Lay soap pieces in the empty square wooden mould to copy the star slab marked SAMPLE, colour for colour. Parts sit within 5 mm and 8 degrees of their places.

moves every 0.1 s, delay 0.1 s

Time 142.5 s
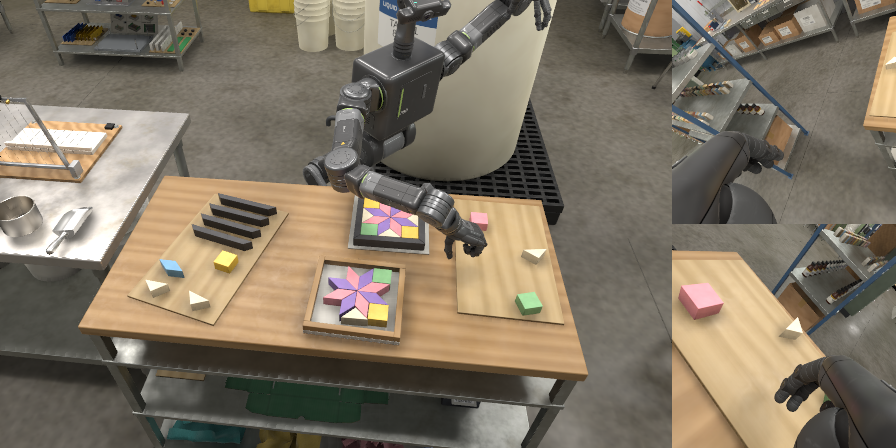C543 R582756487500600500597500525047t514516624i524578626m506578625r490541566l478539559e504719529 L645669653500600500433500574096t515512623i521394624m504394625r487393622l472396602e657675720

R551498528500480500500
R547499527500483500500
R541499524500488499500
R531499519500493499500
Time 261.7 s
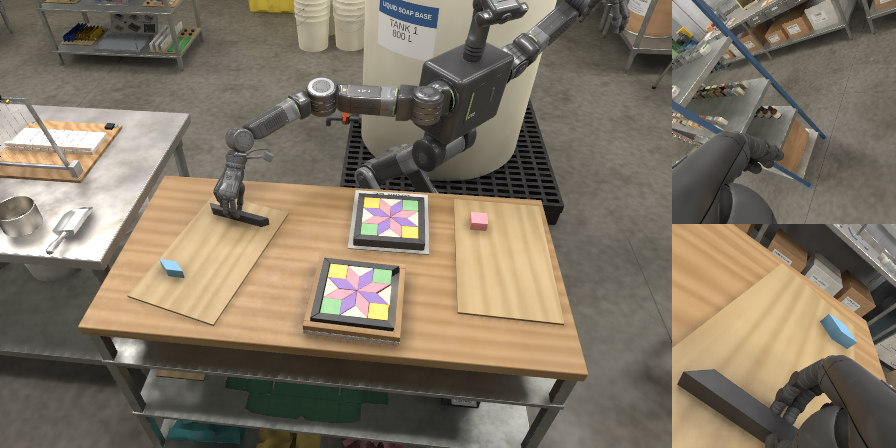C543 R420771546500600500466500406014t515533624i524562625m506562624r490540561l479540555e486712615 L701668645500600500434500575096t515512623i521394624m504394625r487393622l472396602e715675712

R501496500
R501487500r500501497l500501498
R503476499500501501500
R510463494500502501500e503472506
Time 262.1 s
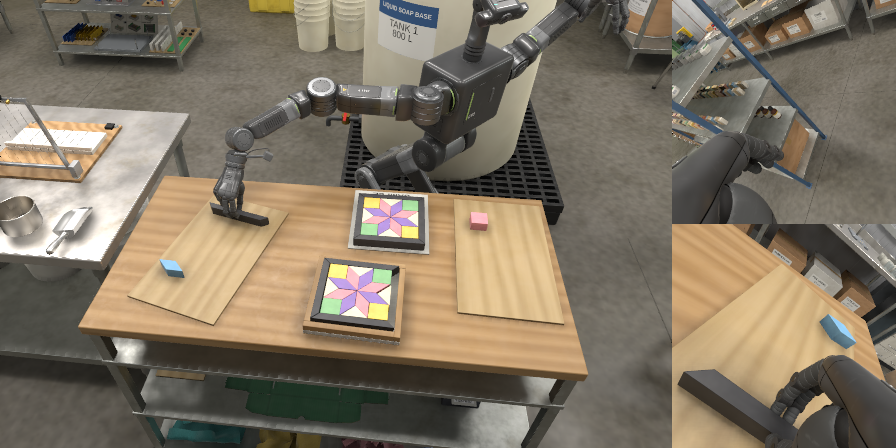C543 R420770546500600500466500406014t515533624i523562625m506562625r490540558l479540553e486712615 L701668645500600500434500575096t515512623i521394624m504394625r487393622l472396602e715675712

R519458487500504500500r500501499l500501499e505464507
R532465477500508500500e507457506
R543480469500513500500e510453502
R550492464500516500500r499501499e514446491
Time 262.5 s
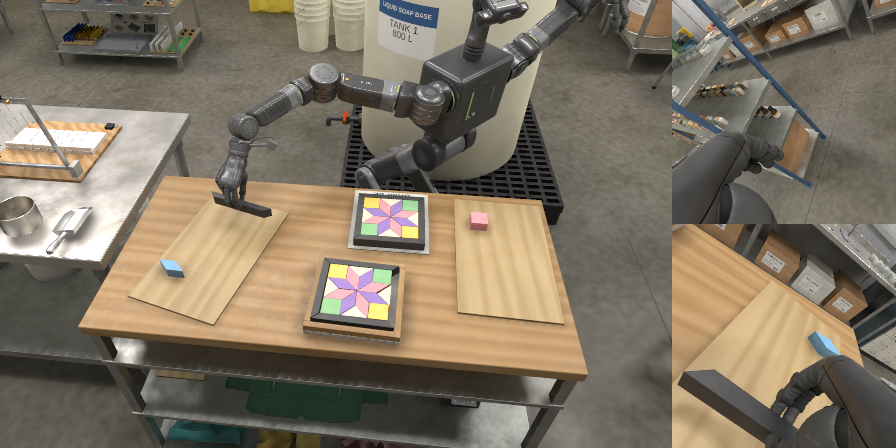C543 R425757541500600500461500408014t515533624i523562625m506562625r490542557l478542551e488699617 L702668645500600500434500575096t515512623i521394624m504394625r487393622l472396602e715675712

R551497464500518500500
R552498464500518500500
R552499464499518499500
R551499464499518499500e533451444
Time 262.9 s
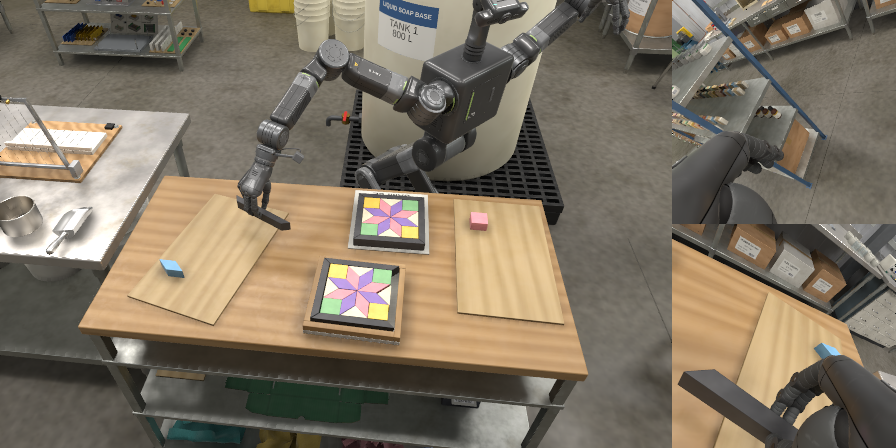C543 R444755528499600501442500418014t515533624i523562625m506562625r490542556l478542551e495677609 L702668645500600500434500575096t515512623i521394624m504394625r487393622l472396602e715675712

R551499464499518499500e538460440
R551498463500518500500e544466437
R551499464500518500500
R551499464500518499500
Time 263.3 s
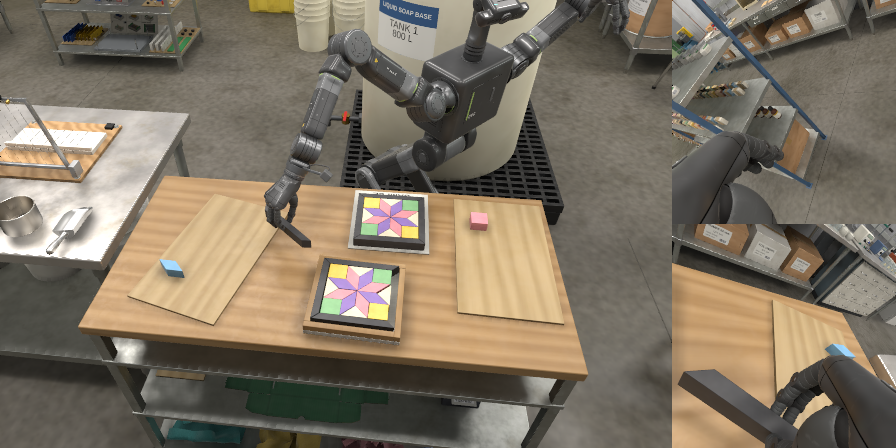C543 R463755514500600500425500434014t515533624i523562625m506562625r490542556l478542551e510659586 L701668645500600500434500575096t515512623i521394624m504394625r487393622l472396602e715675712

R551500464499519499500
R551499464499519500500
R551499464500518500500
R551499464500517500500e517509472
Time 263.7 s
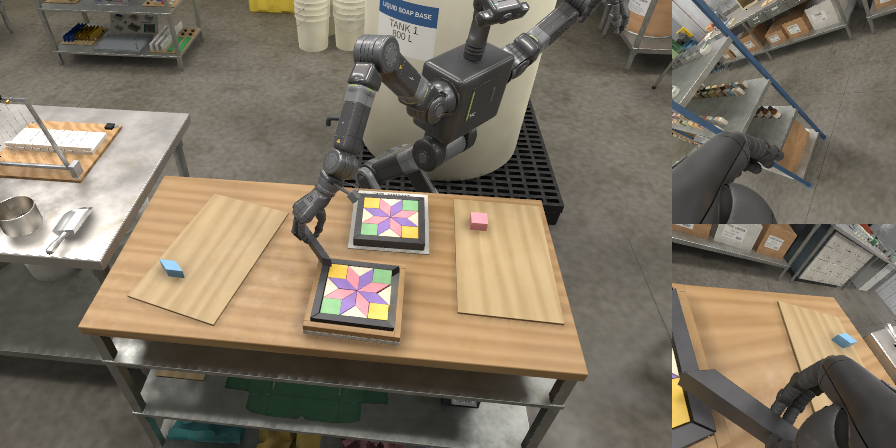C543 R484755498500600500410500456014t515533624i523562625m506562625r490542556l478542551e529655563 L702668645500600500434500575096t515512623i521394624m504394625r487393622l472396602e715675712

R551499463500518499500e505516476
R550498463500518500500e506519473
R550498463500518500500e515520468
R550498463500517500500e525520464
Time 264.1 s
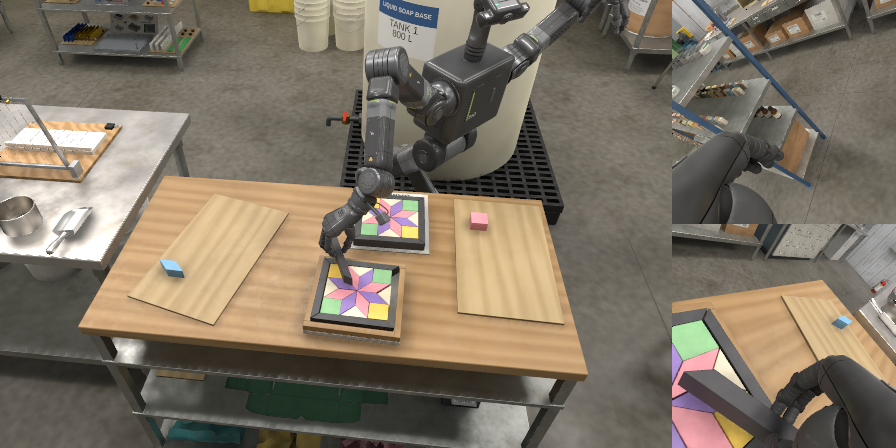C543 R500755486500600500403500475014t515533624i523562625m506562625r490542556l478542551e531660556 L702668645500600500434500575096t515512623i521394624m504394625r487393622l472396602e715675712

R551499464500518500500e531522463
R551499464499517500500e535525463
R550500465499517500500e538529464
R545502468499514499500e537530469
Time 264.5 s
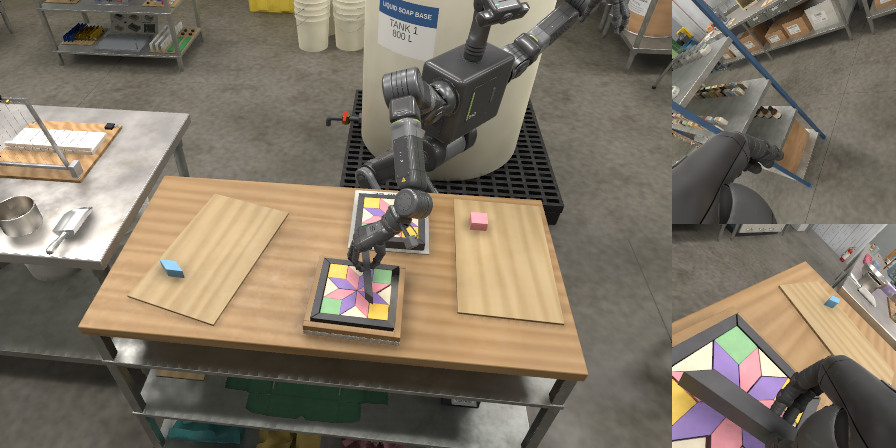C543 R521755471499600500400499501014t515533624i523562625m506562625r490542556l478542551e546671538 L702668645500600500434500575096t515512623i521394624m504394625r487393622l472396602e715675712

R539504473500510499500e529530475
R527508482500505499500t500516494m499491496r500501500e515526482
R515510490e505518490
R504508497
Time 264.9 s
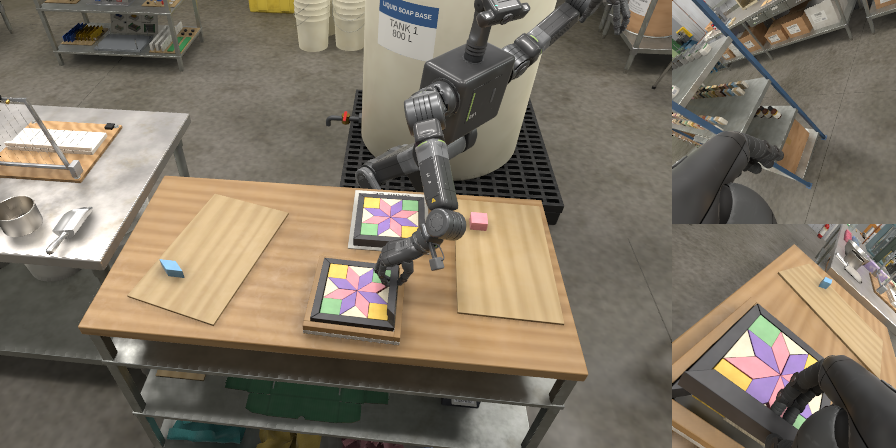C543 R534757462500600500401500513014t515533624i523562625m506562625r490542556l478542551e553679532 L702668645500600500434500575096t515512623i521394624m504394625r487393622l472396602e715675712

hold
R500498501499500500500
hold
hold
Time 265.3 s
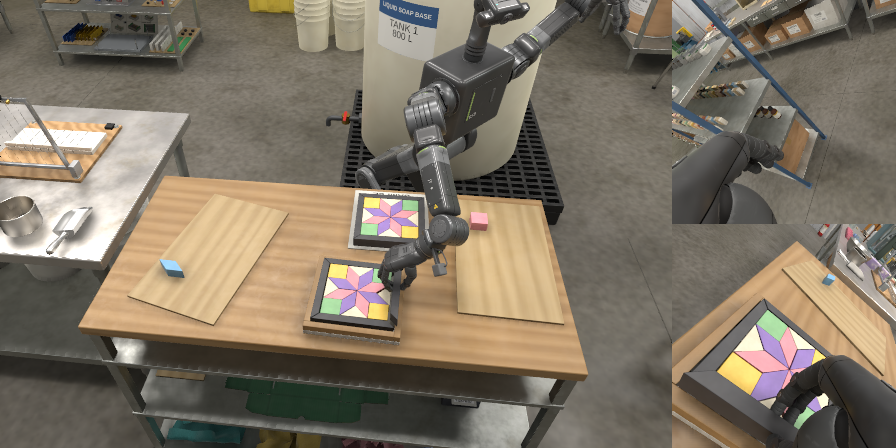C543 R535760461500600500401500513014t515533623i523562625m506562625r490543556l478542551e553681530 L702668645500600500434500575096t515512623i521394624m504394625r487393622l472396602e715675712

R502502500501500504500
R502505499502501506500e509511494
R502506499502501506500e507512494
R500505500e500508497
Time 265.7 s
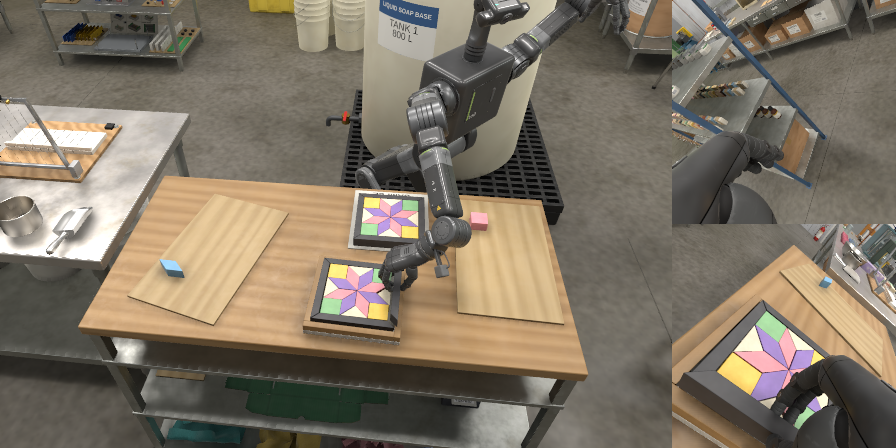C543 R535761460496600501401496514014t515533623i523562625m506562625r490543556l478542551e556683529 L702668645500600500434500575096t515512623i521394624m504394625r487393622l472396602e715675712

R498503501e496504499
R496501502
R496499502
R496498501
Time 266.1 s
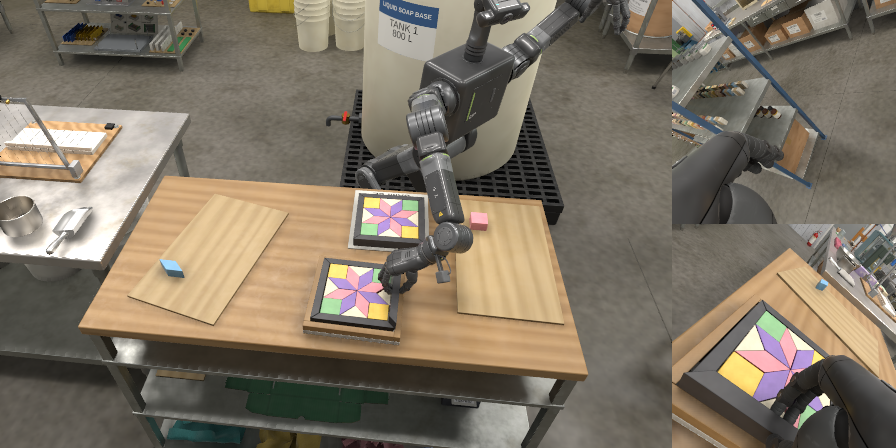C543 R535763460494600502401493514014t515533623i523562625m506562625r490543556l478542551e555685529 L702668645500600500434500575096t515512623i521394624m504394625r487393622l472396602e715675712

R497498501
R498498501
hold
hold
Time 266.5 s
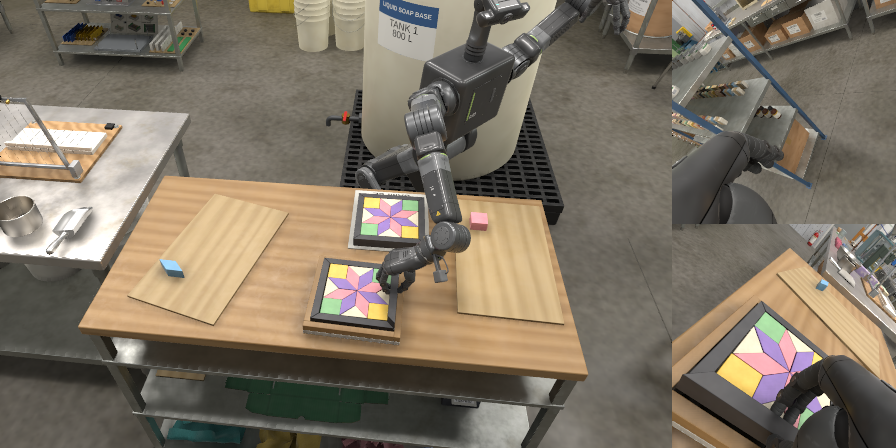C543 R534762460494600502401494514014t514533623i523562625m506561625r490543556l478542551e554685529 L702669645500600500434500575096t515512623i521394624m504394625r487393622l472396602e715675712

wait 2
R498499502
hold
Rt501515495i500493497m500490496
hold
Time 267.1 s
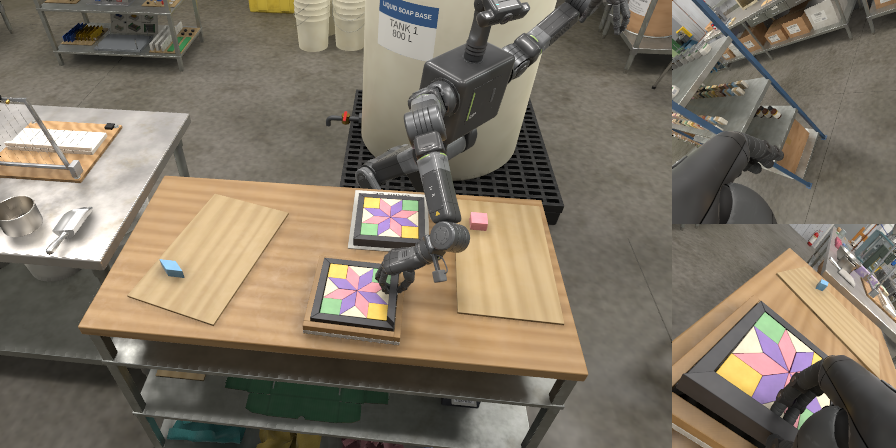C543 R533763461494600502401494514014t514533623i523562625m506561624r490543556l478542551e553685529 L702669645500600500434500575096t515512623i521394624m504394625r487393622l472396602e715675712

hold
R500498500499500501500
R501498500
R501500500499500501500
